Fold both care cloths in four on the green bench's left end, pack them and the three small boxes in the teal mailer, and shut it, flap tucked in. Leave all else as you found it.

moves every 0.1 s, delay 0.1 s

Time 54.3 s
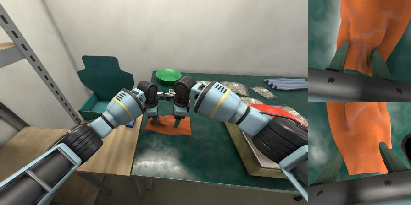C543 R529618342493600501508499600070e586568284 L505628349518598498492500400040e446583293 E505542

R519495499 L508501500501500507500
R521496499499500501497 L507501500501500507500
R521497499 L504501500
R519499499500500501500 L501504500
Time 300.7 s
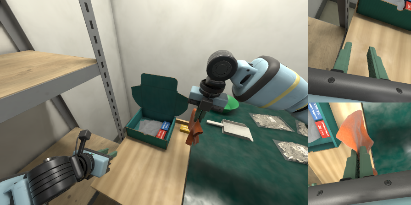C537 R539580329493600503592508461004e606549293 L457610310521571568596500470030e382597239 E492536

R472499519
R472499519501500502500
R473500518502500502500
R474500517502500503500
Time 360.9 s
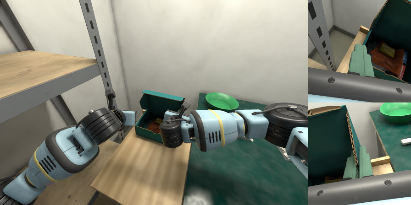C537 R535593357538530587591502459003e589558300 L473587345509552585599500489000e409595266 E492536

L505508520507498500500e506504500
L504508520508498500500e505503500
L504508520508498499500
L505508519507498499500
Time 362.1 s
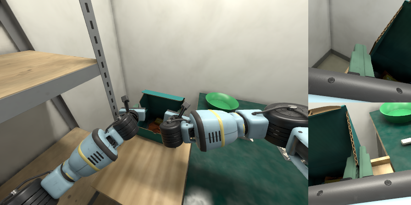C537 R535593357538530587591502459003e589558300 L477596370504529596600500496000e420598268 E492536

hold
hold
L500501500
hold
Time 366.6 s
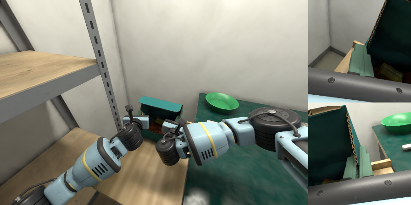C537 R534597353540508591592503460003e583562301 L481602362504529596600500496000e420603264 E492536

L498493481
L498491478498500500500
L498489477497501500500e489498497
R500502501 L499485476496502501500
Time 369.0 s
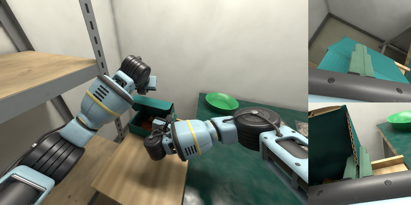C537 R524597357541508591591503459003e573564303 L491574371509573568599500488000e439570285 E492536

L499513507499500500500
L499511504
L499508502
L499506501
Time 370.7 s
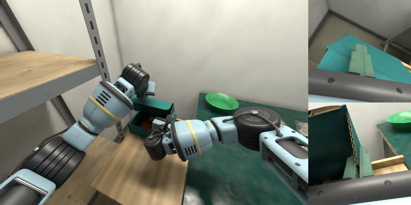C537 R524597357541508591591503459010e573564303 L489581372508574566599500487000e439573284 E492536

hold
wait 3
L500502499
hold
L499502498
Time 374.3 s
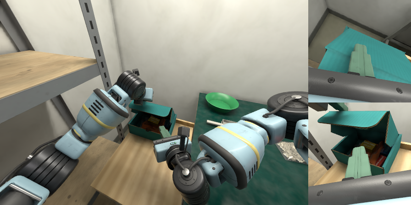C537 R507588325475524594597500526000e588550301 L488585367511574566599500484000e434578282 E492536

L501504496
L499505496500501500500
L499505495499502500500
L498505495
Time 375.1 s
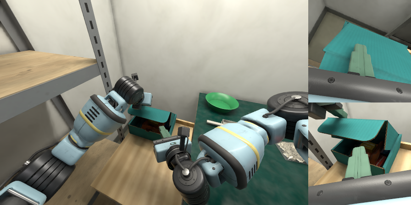C537 R507588325475524594597500526000e588550301 L487589363513574566598500480000e431582280 E492536

R498499505499498500500 L498506496500501500500
R496498509498497500500 L498507496500501500500
R494497513498498499500e502492499 L499506496500502500500
R493499516e499492501 L499505496
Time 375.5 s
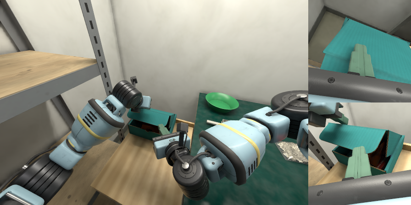C537 R505588328472526593596500528000e590548300 L486592361515574566598500478000e428585278 E492536

R492502516e497496502 L499504497
R494504514 L499504498
R496502508
hold
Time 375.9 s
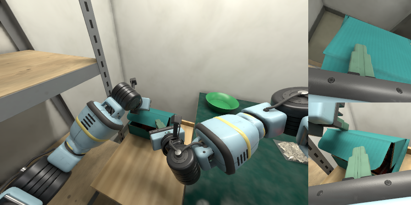C537 R503588334473526593596500529000e588547301 L486592360515574566597500478000e428586277 E492536

hold
hold
R501504502
R501509503
R501508502
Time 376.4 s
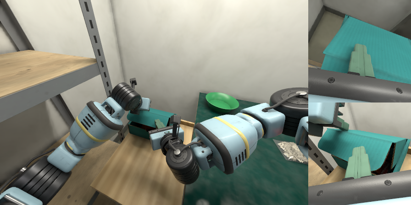C537 R503589334472526592596500529000e588547301 L486592360515574565597500478000e428586278 E492536

R500505501
R500505501
R500507502
R500508503
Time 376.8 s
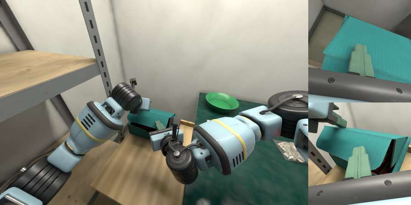C537 R503592335472526593596500529000e588550301 L486592360515574565597500478000e428586278 E492536

R500508503e499502500
R501508504e500500500
R501508505
R502508505
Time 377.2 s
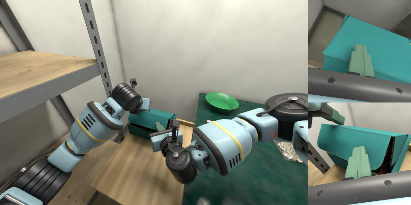C537 R503596337472526593596500529000e588551301 L486593360515574565597500478000e428586278 E492536

R502507506
R502507506
R503507506
R503507507
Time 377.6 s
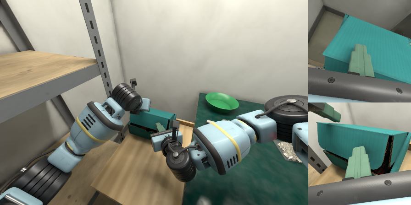C537 R504598339472526593596500529000e589552301 L486593360515574565597500478000e428586278 E492536

R503507507500500500500
R503506506
R503504505
hold
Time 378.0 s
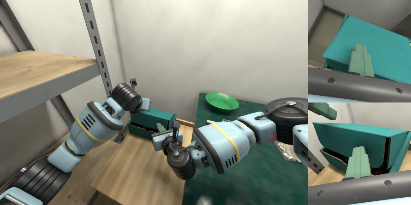C537 R505601341472526592596500529000e590554300 L486593360515574565597500478000e428586278 E492536

hold
hold
L500503500
L500505499
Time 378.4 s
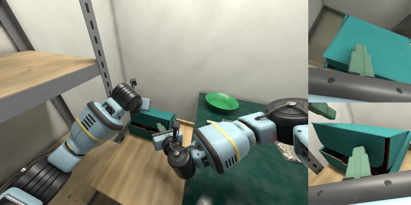C537 R505601341471525592596500530000e590554300 L486593360515574565597500478000e428586277 E492536

L500506498
R502502502 L499505498
R502505502 L499505498
R502508501 L499505498
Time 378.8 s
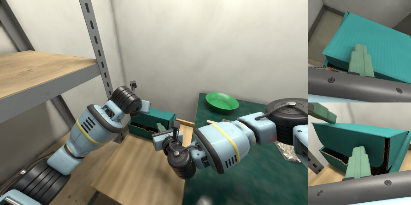C537 R505601341471525592596500530000e590555300 L486595359515574565597500478000e427588276 E492536

R502509501e497501501 L500506499
R502509501e497501501 L500506499
R502507501 L499505498
R502507501 L499503499
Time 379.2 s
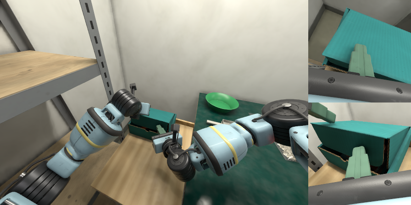C537 R505604340471525592595500530000e589556300 L485597358515574565597500478000e426589275 E492536

L500502500
hold
hold
hold
R502503502 L500503499
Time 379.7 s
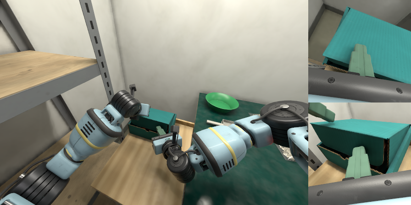C537 R505605340471525592595500530000e589556300 L485598358515574565597500478000e426590275 E492536

R502505502 L499505498
R502506501 L499506499
R502506501 L500506499
R502506502 L500505499
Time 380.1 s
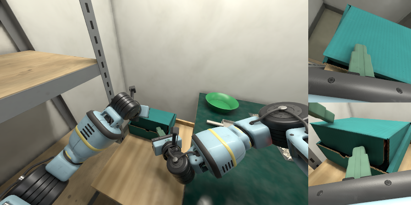C537 R505607340471525592595500530000e588558300 L485600357515574565597500478000e425591274 E492536

R502505502 L500504499
R502504501 L500504499
R502503501 L500504499
R502501499 L499505499
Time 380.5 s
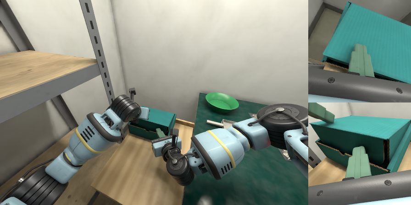C537 R504609339471526592595500530000e588559300 L485602356515574565597500478000e425592273 E492536

R502499496 L499506499
R501497493 L499508498
R500496491e497499501 L499510498
R498497486e495500501 L499508499
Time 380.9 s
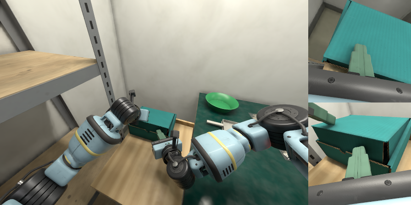C537 R505608336472526592596500529000e587559300 L484604355515574566597500478000e424594272 E492536

R497497485e495502501 L499507498
R498498487e496502501 L499506498
R499499490 L500506499
R499499495
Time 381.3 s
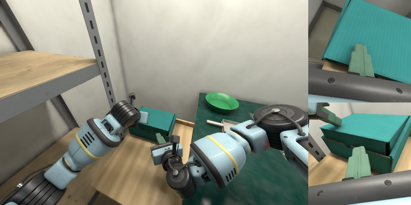C537 R504607330472526592596500529000e586560301 L484606355515574566597500478000e424595271 E492536

hold
hold
hold
L500503500
L499505500
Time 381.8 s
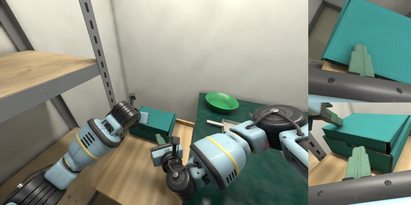C537 R504607330472526593596500529000e586560301 L484607355515574565597500478000e424595271 E492536

L499507499
L499508499
L500508499
L500508499
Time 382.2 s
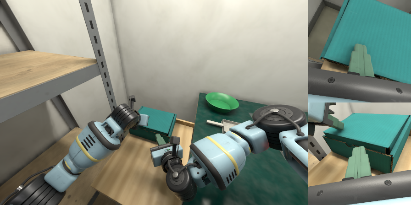C537 R504607330472526592596500529000e586560301 L484610354515574565597500478000e423597270 E492536

L500508499
L500508500
L500507500
L500505500
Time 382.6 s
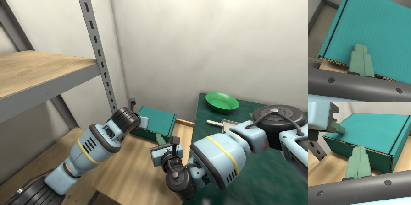C537 R504607330472526592596500529000e586560301 L484613354515574565597500478000e423598269 E492536

L500504500
hold
L500502500
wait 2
L500500500
L500498500
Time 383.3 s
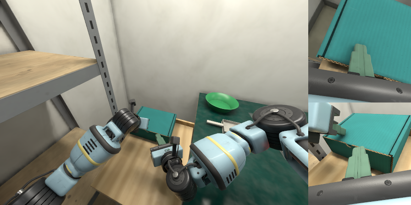C537 R504607330472526592596500529000e586560301 L484614354515574566597500478000e423598268 E492536

L499494500
L500489499
L500488498
L500488498
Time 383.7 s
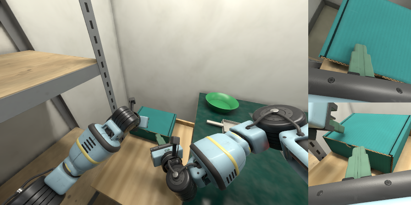C537 R504607330472526592596500529000e586560301 L484610353515574565597500478000e423597269 E492536

L500489498
L501492498e497495503
hold
L500499500
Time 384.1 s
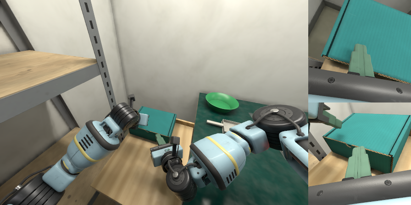C537 R504607330472526592596500529000e586560301 L484607353515574565597500478000e422595270 E492536

hold
hold
R501497498499500500507 L499497497500501500510
R503494496498500500511 L499494493500500500511
R505490494496499499500 L498490487501500499500
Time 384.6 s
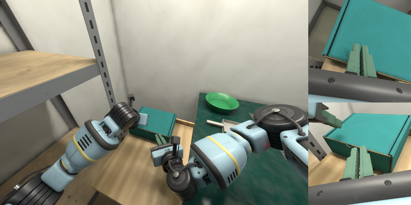C537 R504606329472527592596500529011e587559300 L484605351515574565597500477011e422595270 E492536

R507486493495499498509 L497487483502500499509
R508484493494499498500e512481498 L497486481502500500500
R509484494493499498521e513479497 L496488479502500500521
R509484496493499498500e515479496 L494489479
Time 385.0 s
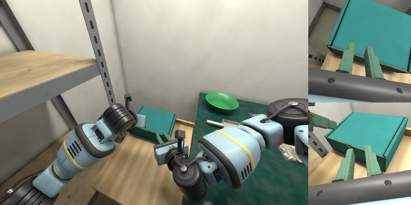C537 R508599326471536589595500531034e592552299 L482600343516572568597500477034e418597268 E492536

R509484496493500498529 L494490478501500500529
R509484497494500498500 L493491478502501499500
R509485498494499498529 L493493477502501499529
R509484498493500498500 L492493477502500500500
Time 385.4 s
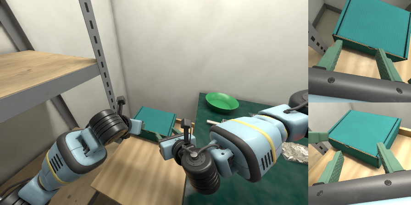C537 R512592325472546584595500532077e599544297 L479595333517570569597500476077e413599264 E492536

R509484498493500497525 L492493477502500500525
R508486500494499497500e511480493 L492496477502501500500
R508488501494500498512 L493497479502501499512
R506491501495500499500 L494498484
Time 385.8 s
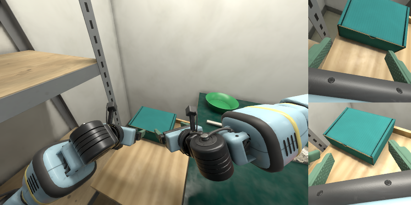C537 R516586324473555579595500532110e604536293 L475593323518567572597500475110e408601260 E492536

R504493501 L496499489
R502497501499500500500 L498500495
hold
hold
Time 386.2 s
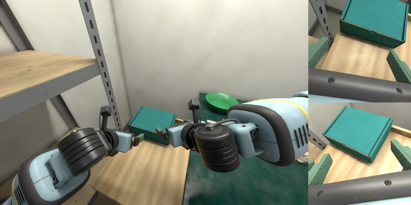C537 R517584324473557578595500532110e606534292 L474593320518567572597500476110e407602259 E492536

L500500500
hold
hold
hold
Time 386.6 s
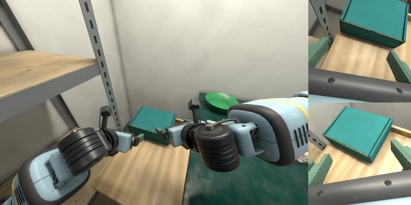C537 R517584324473557578595500532110e606534292 L474593320518567572597500475110e407602259 E492536

hold
hold
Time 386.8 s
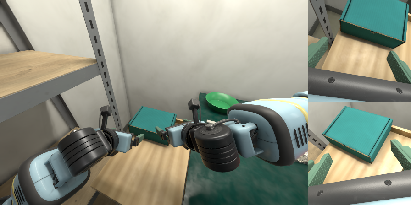C537 R517584324473557578595500532110e606534292 L474593320518567572597500475110e407602259 E492536

hold
hold
hold
hold
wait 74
done
